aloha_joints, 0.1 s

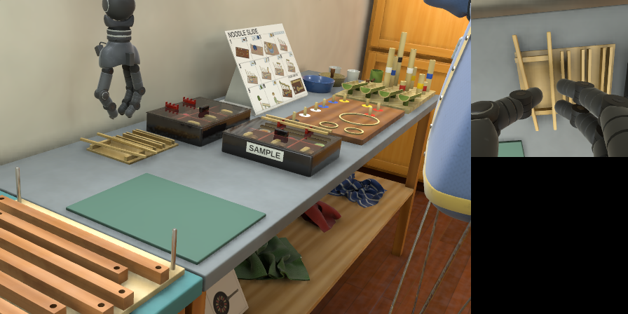R joints 108 16 -127 73 -65 26 -103, 936 -121 112, -1 0 -100, -34 -94 1, 16, tips 0 -20 177, 15 18 178, -15 18 178. Torso joints 658. Camera 197 1080 520, 30 -89 -35, -93 -35 8
[1.891, 0.274, -2.211, 1.276, -1.132, 0.456, -1.797, 0.11, 0.000, -0.020, 0.177, 0.015, 0.018, 0.178, -0.015, 0.018, 0.178, 0.658]

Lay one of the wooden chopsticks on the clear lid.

[1.849, 0.204, -2.201, 1.192, -1.130, 0.458, -1.995, 0.11, 0.000, -0.021, 0.177, 0.015, 0.019, 0.178, -0.015, 0.019, 0.178, 0.658]
